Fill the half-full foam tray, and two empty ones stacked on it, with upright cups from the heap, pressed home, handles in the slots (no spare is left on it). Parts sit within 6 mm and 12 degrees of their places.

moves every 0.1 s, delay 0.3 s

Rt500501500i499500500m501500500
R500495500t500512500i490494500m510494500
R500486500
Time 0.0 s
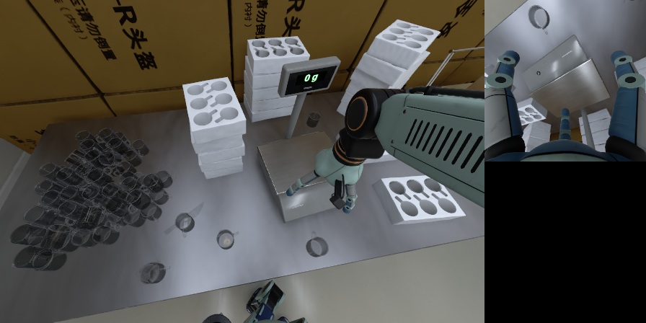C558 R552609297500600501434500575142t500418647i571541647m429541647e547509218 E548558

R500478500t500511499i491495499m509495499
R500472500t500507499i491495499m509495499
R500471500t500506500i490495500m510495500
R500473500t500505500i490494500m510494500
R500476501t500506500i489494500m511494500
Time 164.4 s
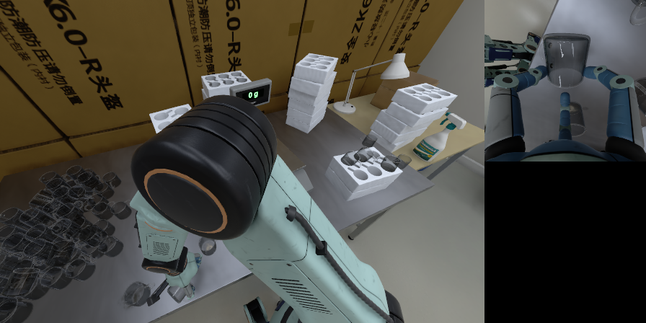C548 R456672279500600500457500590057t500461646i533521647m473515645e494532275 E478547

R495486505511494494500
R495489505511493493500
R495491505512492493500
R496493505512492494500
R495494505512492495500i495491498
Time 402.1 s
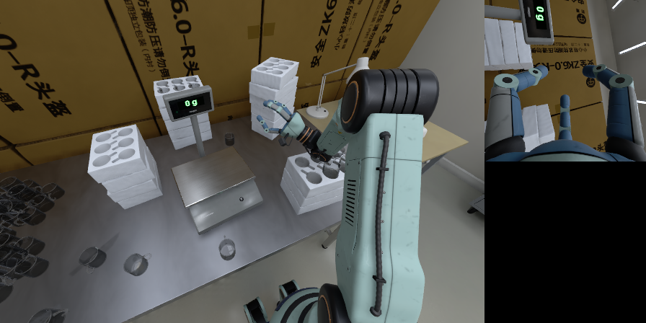C548 R523586395418465546548415521062t500461647i534519647m466519647e558540316 E478547

R500521500
R499520500
R500518500
R500515500
R500513500
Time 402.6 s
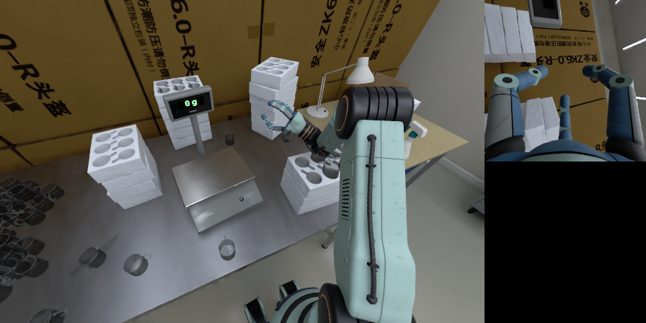C548 R527593404419465546549415521062t500461647i534519647m466519647e561549323 E478547

R500510500
R500507500
R500504500
R500503500
R500503500
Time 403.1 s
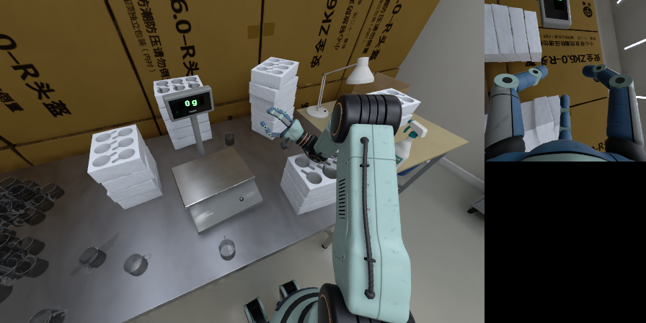C548 R527601404419464547549415521062t500461647i534519647m466519647e562554326 E478547

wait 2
R500488501
R501473501
R507463502
R515465504
R528476509
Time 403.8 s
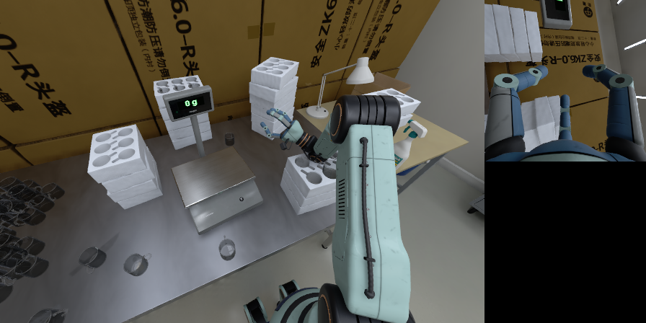C548 R527600404419465547549415521062t500461647i534519647m466519647e562554325 E478547

R537489513
R534501512500500501500
R523509507
R510514503
R503518501
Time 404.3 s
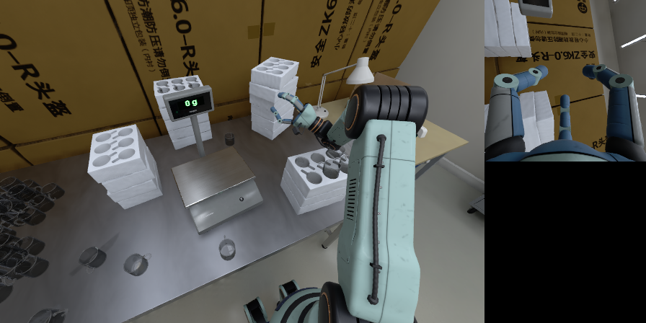C548 R538585408419465546549415521062t500461647i534519647m466519647e566548321 E478547

R500520500
R500520500
R500518500
R500515500
R500513500
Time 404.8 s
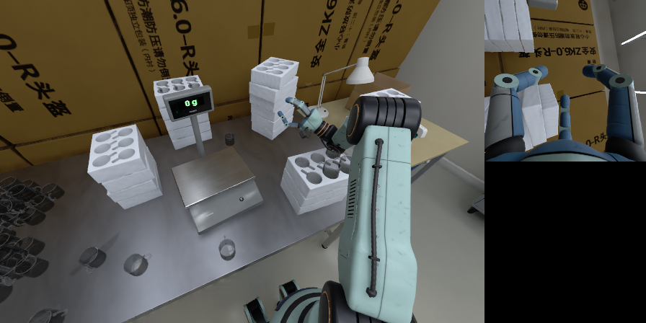C548 R545593410419464546549416521062t500461647i534519647m466519647e571555324 E478547

R500510500
R500507500
R500504500
R500504500
hold
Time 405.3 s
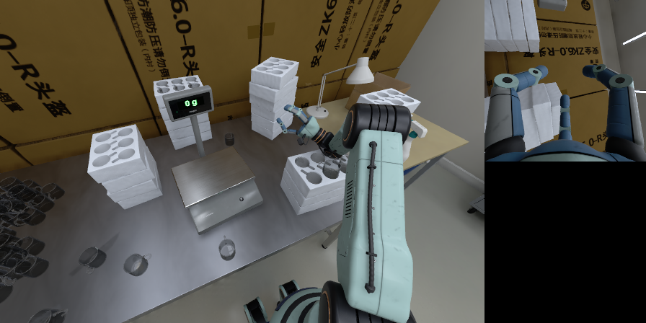C548 R545601410419464547549416521062t500461647i534519647m466519647e572560327 E478547

hold
R500489501
R499474499
R496463490
R491465478
R483475460
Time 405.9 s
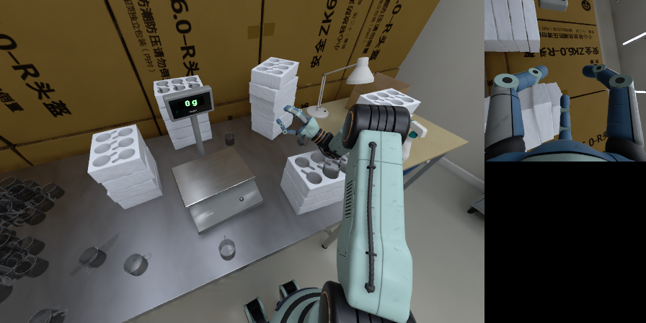C548 R545600410419464547549416521062t500461647i534519647m466519647e571560327 E478547

R477488446
R479500452
R485508466
R493515484
R497519495
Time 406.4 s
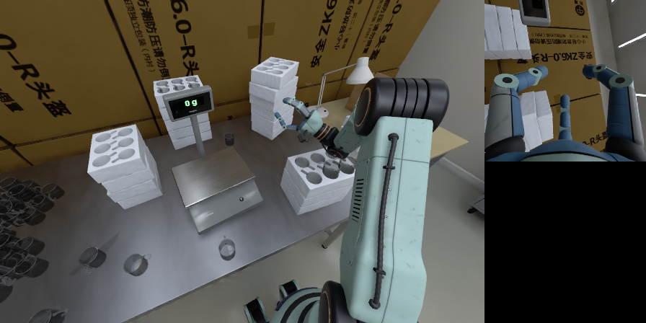C548 R538586394420464547550416521062t500461647i534519647m466519647e566541315 E478547

R499520499
R500519500
R500518500
R500516500
R500513500
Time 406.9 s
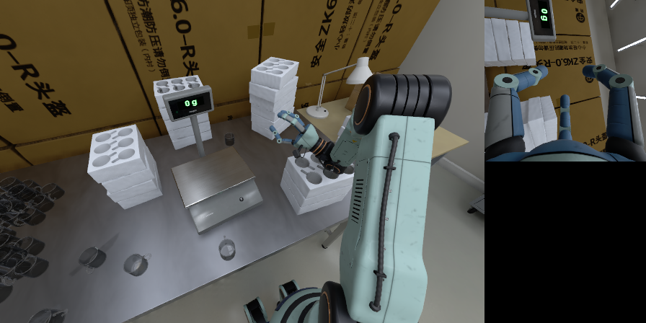C548 R534593384419464547550416521062t500461647i534519647m466519647e565541316 E478547

R500510500
R500507500
R500504500
hold
R500503501
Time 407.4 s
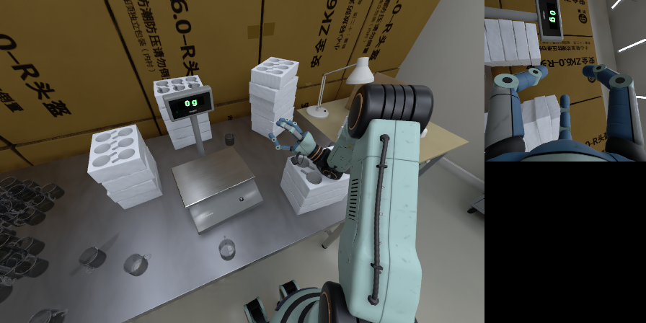C548 R534601385419464547549416521062t500461647i534519647m466519647e566547320 E478547

hold
hold
R500488501
R501473501
R507463502
R515466504
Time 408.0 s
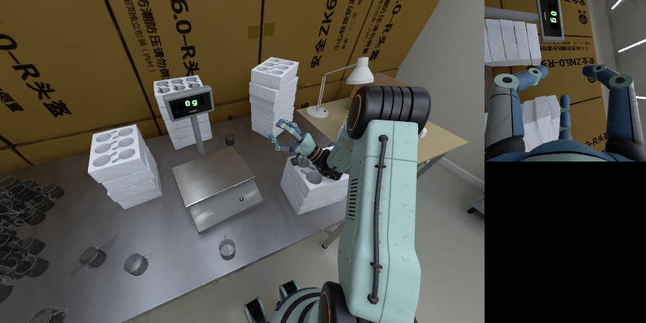C548 R534601385419464546549415521062t500461647i534519647m466519647e567548321 E478547

R528476510
R537489513
R533502511
R523509507
R511515504
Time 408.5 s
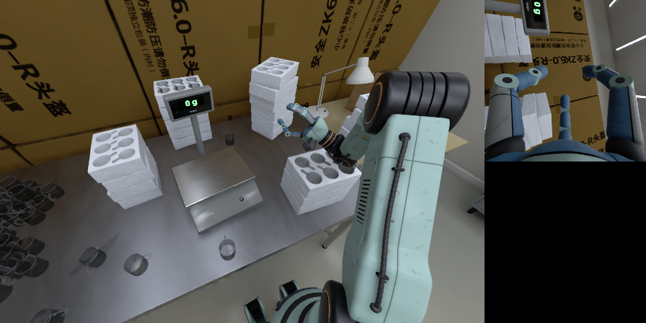C548 R543586388419464546549415521062t500461647i534519647m466519647e567539313 E478547

R504518501
R500519500
R499519500
R500517500
R500516500
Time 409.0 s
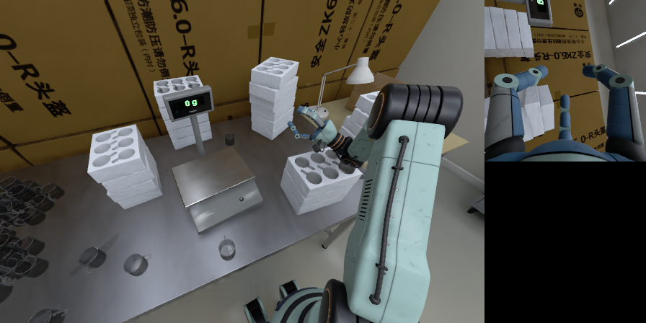C548 R551592390419464546549416521062t500461647i534519647m466519647e574545317 E478547

R500513500
R500510500
R500507500
R500505500
hold
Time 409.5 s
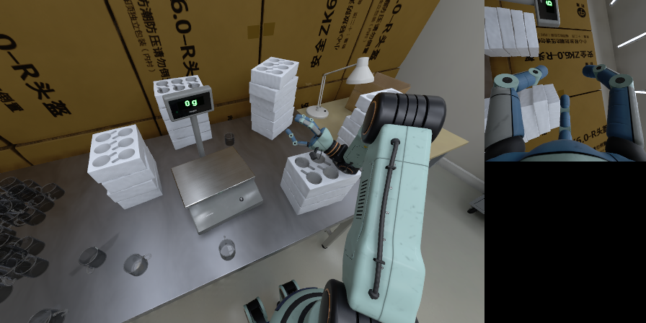C548 R551600390419464547549416521062t500461647i534519647m466519647e576551320 E478547

hold
hold
R492496502496500495500t500488500i510506500m490506500
R483489503492500488500t500487500i511507500m489507500
R473484501488499478500
R467487497483499469500
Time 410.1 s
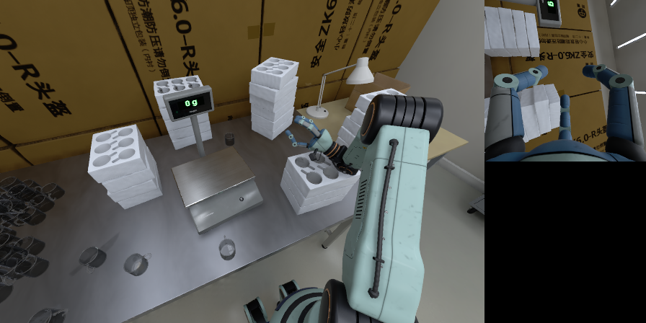C548 R551602391419464546549415520062t500461647i534519647m466519647e576552321 E478547

R473489492480500464500
R483490486478500462500
R495493479478500462500
R506494474478500461500
R517494468478499461500
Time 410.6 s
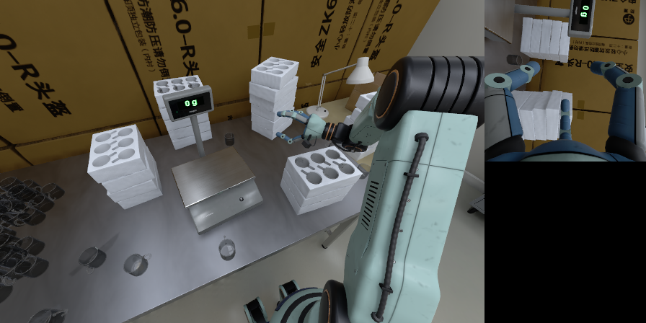C548 R537597390414515549509410544087t500448647i545526647m455526647e563529303 E478547

R525496464478499462500
R530498463480500465500
R532499463481500467500
R529500467484500472500
R525501473486500478500
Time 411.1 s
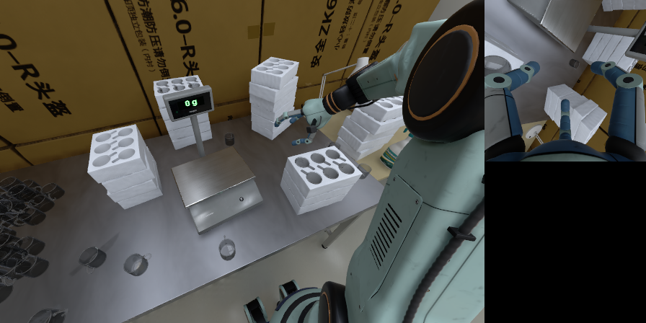C548 R543596374449581529457447573088t500448647i545526647m455526647e550514279 E478547

R520501478488499482500
R515501484491499487500
R508501490495500493500
hold
hold
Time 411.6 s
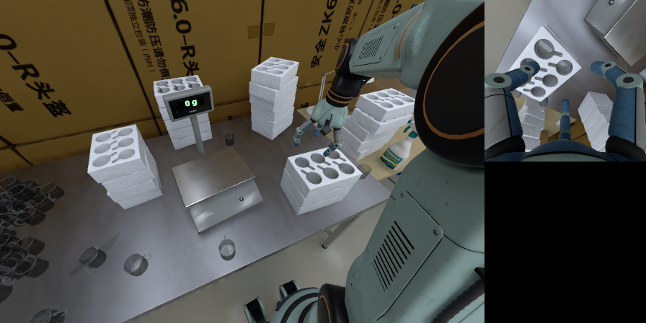C548 R559596357494600505443493582088t500448647i545526647m455526647e546512272 E478547

hold
R500501500499500500500
hold
hold
hold
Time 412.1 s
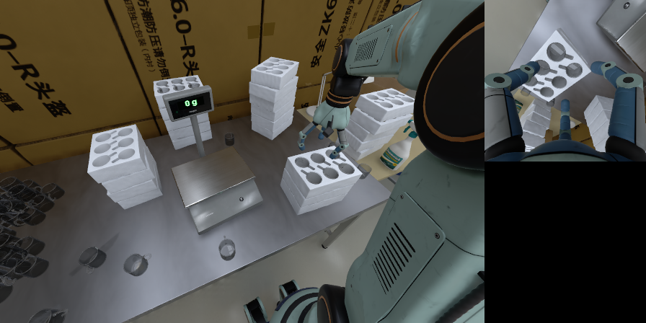C548 R562596354500600501443500582088t500448647i545526647m455526647e546511271 E478547

hold
hold
hold
hold
hold
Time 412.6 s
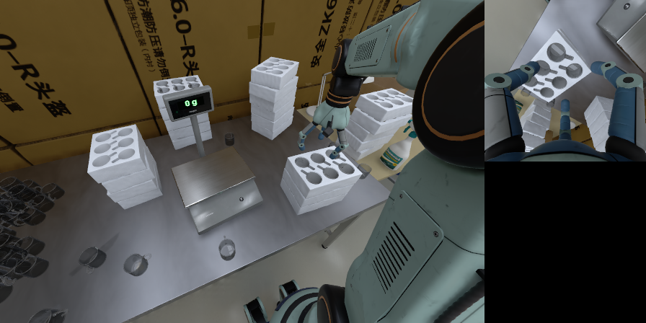C548 R562596354500600500443500582088t500448647i545526647m455526647e546512272 E478547

hold
hold
hold
hold
hold
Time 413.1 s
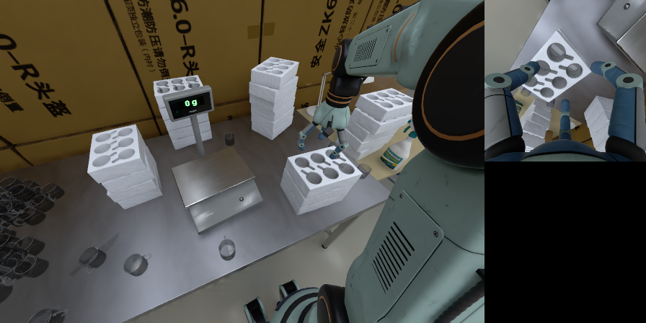C548 R562596354500600500443500582088t500448647i545526647m455526647e546512272 E478547

done
